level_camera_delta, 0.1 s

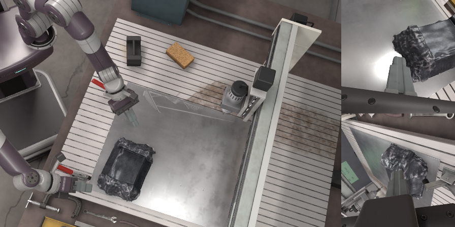R -121 1454 284, 78 62 2, -61 77 17, 0. L 31 1463 532, 44 70 -56, -78 0 -62, 0. Camera 1563, 11 93 36, 99 -11 0

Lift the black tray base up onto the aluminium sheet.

R504509497495499501500 L501507499500500500500
